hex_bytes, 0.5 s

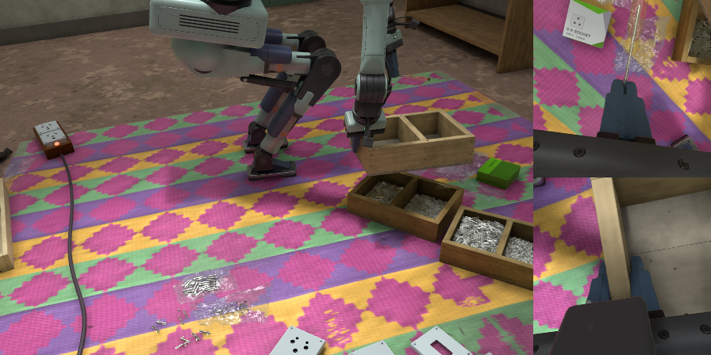R 202 620 1128, -2 90 43, 100 -2 8, 20. L 350 536 1422, 18 96 -22, -65 -5 -76, 1. Camera 829, -4 53 85, 100 8 0

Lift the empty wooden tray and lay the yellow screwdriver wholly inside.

99D9438B29E188544AFC482B8237E486772C811FFF
